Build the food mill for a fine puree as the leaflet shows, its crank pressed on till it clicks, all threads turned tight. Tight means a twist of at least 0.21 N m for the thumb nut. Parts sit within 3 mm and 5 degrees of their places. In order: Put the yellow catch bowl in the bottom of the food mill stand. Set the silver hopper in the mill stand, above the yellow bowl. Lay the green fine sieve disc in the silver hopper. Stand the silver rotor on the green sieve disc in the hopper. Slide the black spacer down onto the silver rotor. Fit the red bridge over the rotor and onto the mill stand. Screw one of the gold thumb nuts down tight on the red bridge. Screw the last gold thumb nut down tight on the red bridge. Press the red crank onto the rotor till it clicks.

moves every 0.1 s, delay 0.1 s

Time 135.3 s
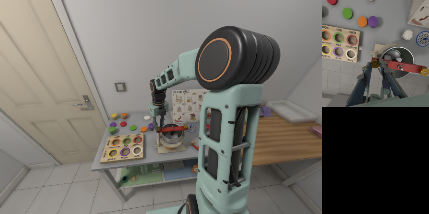C536 R497629365500600499590501543028e529516296

R500500502500559499500
R500500502500560499500e495500498
R500500502500559500500
R500500501501559500500
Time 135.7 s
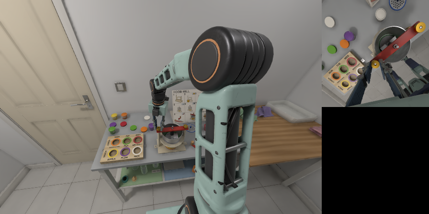C536 R497628365500600499590500456028e526515295

R500500501501559499500
R501500501500560499500
R501500501500559500500
R501500501500560500500
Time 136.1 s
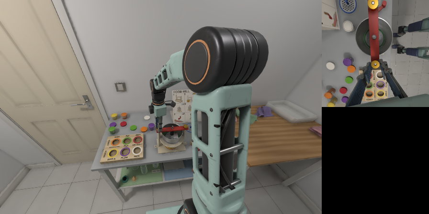C536 R497629365500600499523499403028e522515294

R501500501500560500500
R501500501500555500500
R500500501500535499500
hold
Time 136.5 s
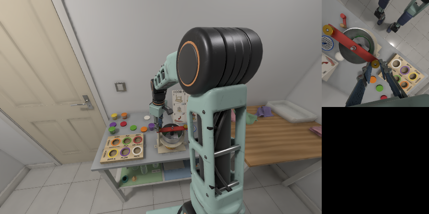C536 R497629366499600500444499417028e519515292

hold
hold
R501500500500475500508
R501500500500450500500
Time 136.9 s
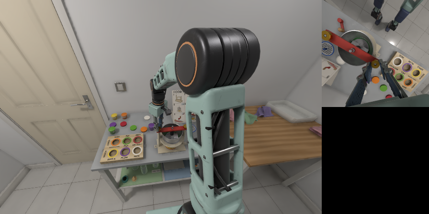C536 R497629366500600499444500417028e518515293

R501500500500441500500
R500500500500441501500
R499500500500440501500
R500500500500441500500e510500503
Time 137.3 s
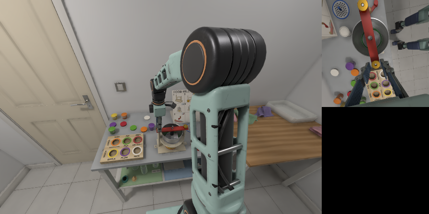C536 R497628366500600499528500404036e521515293

R500500500501441500500
R501500500500442500500
R500500499500442500500
R500500500500440500500
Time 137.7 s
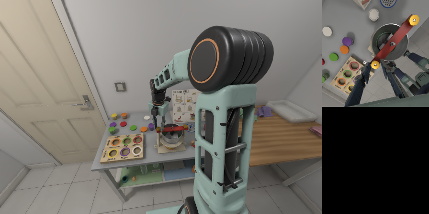C536 R497628366500600500592500462036e525515294

R500500500500441500500
R500500500500440500500
R500500500500440500500
R500500500500441500500e512502505
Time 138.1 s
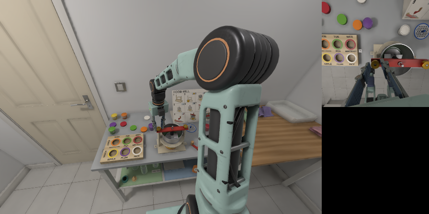C536 R497628366500600500587500549036e528516295

R500500500500441500500
R500500500500442500500
R500501500500442500500
R500500500500441500500
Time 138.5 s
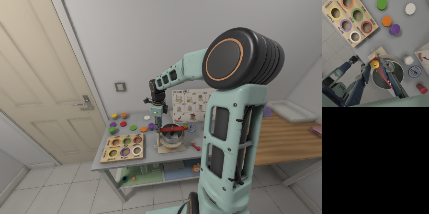C536 R497629365500600500517500599036e533517297

R500500500500441500500
R500500500500440500500
R500500500500440500500e518507507
R500500500500441500500
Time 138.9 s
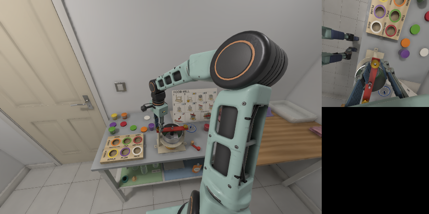C536 R497629366500600500433500575036e538518299

R501500500500442501500
R500500500500449501490
R500500500500490500500
R499501500500535500500
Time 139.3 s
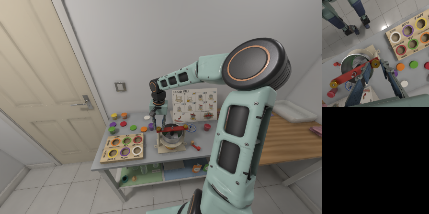C536 R497628365499600500400499509032e546521302

R501500500500556499500
R500500500500559500500
R500500500500559500497
R500500500500560499500
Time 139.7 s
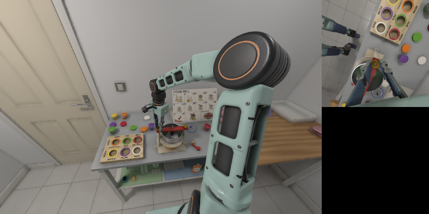C536 R497628365499600500438499578028e540518299

R500500501499559499500
R500500501500559500500
R500500501500559500500
R500500501500559500500
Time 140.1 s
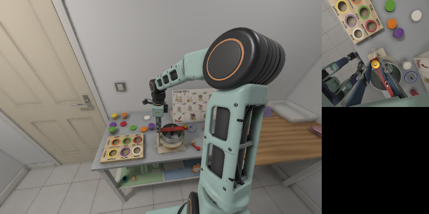C536 R497628365500600500523500597028e533517297

R500500501500559500500
R500500501500559500500
R500500501500559500500
R500500501500559499500
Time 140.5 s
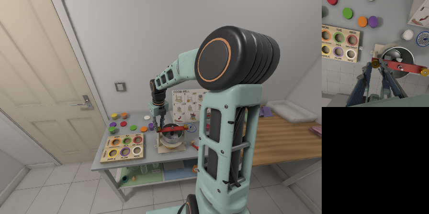C536 R497629365500600500590500544028e529516296

R500500501500560499500e494499499
R500500501500558500500
R500500501500559500500
R500500501500559500500
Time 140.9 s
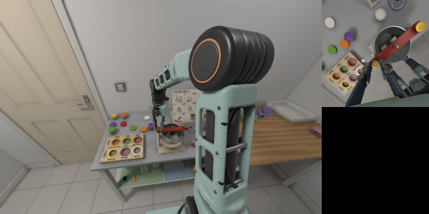C536 R497629365500600499590500456028e525515295

R500500501500558500500
R501500501500559500500
R501500501500559499500
R500500501500559499500
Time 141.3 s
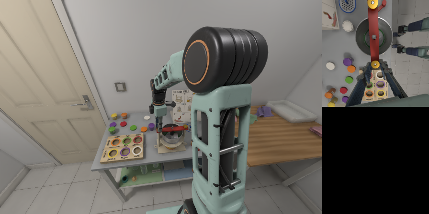C536 R497629365499600499523499403028e522515294

R500500501500560500500
R500500501500555500500
R500500501500535500500
hold
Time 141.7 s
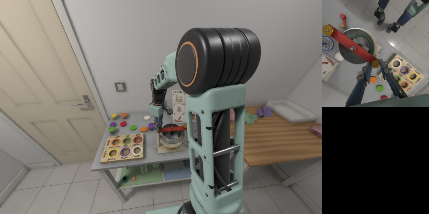C536 R497629365499600499444499417028e519515293

R500500501500502500500
hold
hold
R500500500501474500508
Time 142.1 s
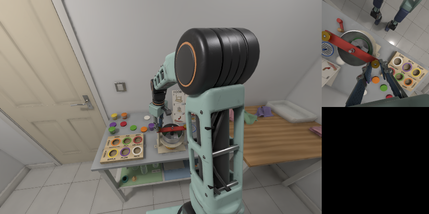C536 R497629366499600499439499421028e518515293

R500500500501449500500
R501500500500441500500
R501500500500441500500
R500500500500441500500e511501503
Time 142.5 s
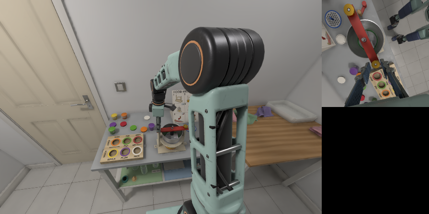C536 R497629366500600500506500400036e520515293

R500500499500441500500
R501500500500441500500
R500501500500440500500
R499501500500441500500
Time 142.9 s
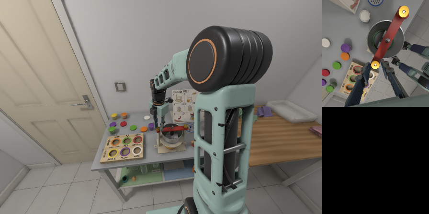C536 R497629366500600500582500442036e524515294

R500500500500441500500
R500500499500442500500
R500500500500442500500
R500500500500441500500
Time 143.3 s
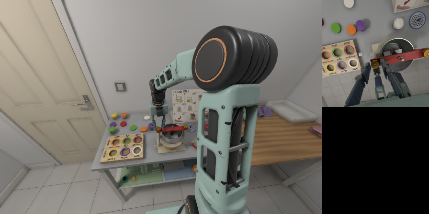C536 R497629365500600500596500528036e527515295

R501500500500441500500
R500500500500442500500e513502505
R500500500500441500500
R500500500500441500500
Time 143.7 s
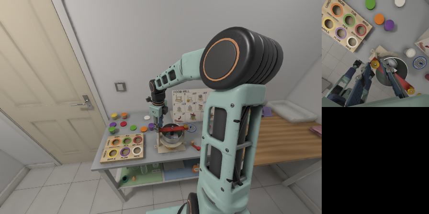C536 R497629366500600500539500592036e532516297

R500500500500441500500
R500500500500442500500
R500500500500440500500
R500500500500440500500
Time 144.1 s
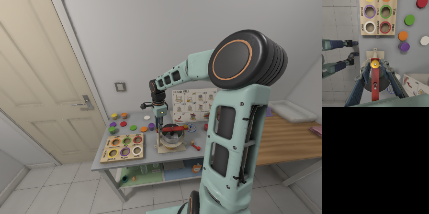C536 R497629365500600500452500588036e537517299

R500500500500441500500e518507508
R500500500500441500500
R501500500500450501489
R500500500500491500500
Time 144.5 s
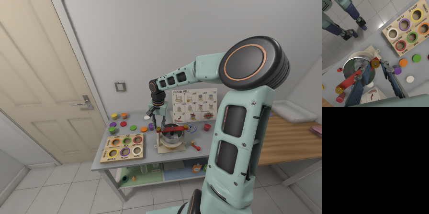C536 R497629365500600500402500519036e544520302

R500501500500535500500
R500500500500556500500
R501500500500560500500
R501500500499559500500
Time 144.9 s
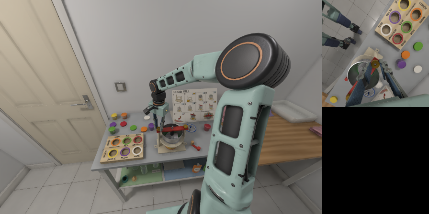C536 R497629365499600500422499563028e541519300

R500500500499559499500
R500500500500559499500
R500500500500560499500
R500500500500559500500
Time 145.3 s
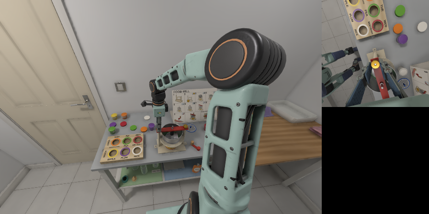C536 R497629365500600500501500600028e535517298

R500500501500559500500
R500500501500559500500
R500500501500560500500
R500500501500559500500
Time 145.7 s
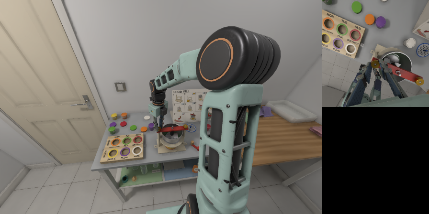C536 R497629365500600500579500562028e530516296

R500500501500559500500
R500500501500560500500
R500500501500559500500e495499499
R501500501500559500500
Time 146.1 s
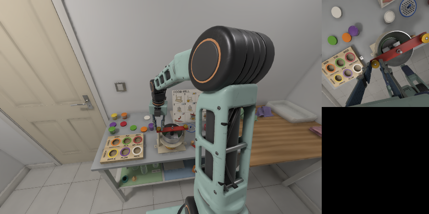C536 R497629365500600500597500477028e525515295

R501500501500559500500
R501500501500559499500
R501500501500560499500
R501500501500559500500
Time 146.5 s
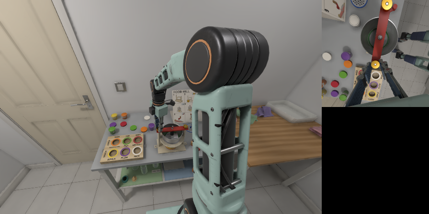C536 R497629365500600500543500410028e523515294

R501500501500559500500
R500500500500559500500
R500500500500556499500
R500500500500535499500
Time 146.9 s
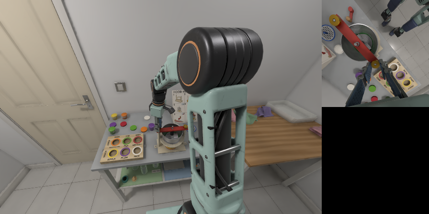C536 R497629365499600500457500410028e519515293

R501500500500511500500
hold
R501500500500500500500
R500500500500496500510
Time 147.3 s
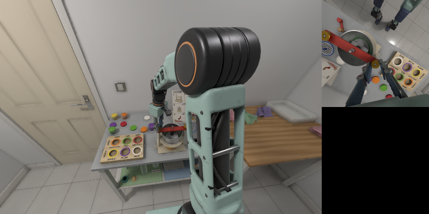C536 R497629365499600500440500420028e518515292

R500500500500478500508
R500500500500458500500
R500500500500449500500
R500500500500447500500
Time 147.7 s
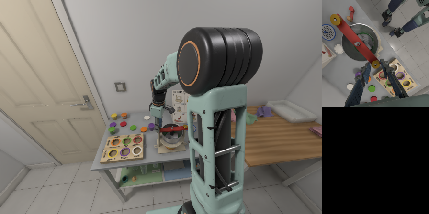C536 R497629365500600500478500402036e519515293

R500500500500446500500e509501504
R500500500500447500500
R501500500500447500500
R500500500500447500500
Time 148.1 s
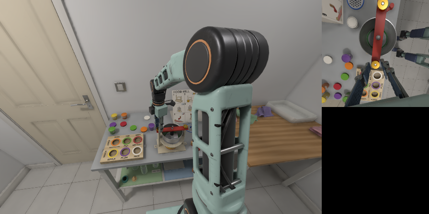C536 R497629365500600500556500417036e522515294

R500500500500447500500
R500501500500447500500
R500501500500447500500
R500500500500447500500
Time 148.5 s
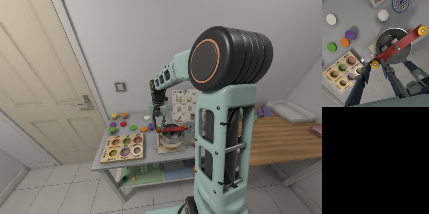C536 R497629365500600500598499483036e525515295

R500500500500447500500
R500500500500447501500
R500500500500448501500e512502504
R501500500500447500500
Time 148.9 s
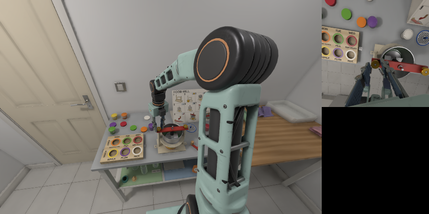C536 R497629365500600500581500559036e528516296

R501500500500447500500
R499500500500455500489
R500500500500495500500
R500500500500537500500
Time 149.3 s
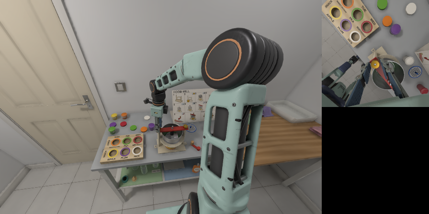C536 R497629365500600500527500596033e533517297

R499500501501555500500
R500500501500560500500
R500500501500559500500
R500500501500560500500
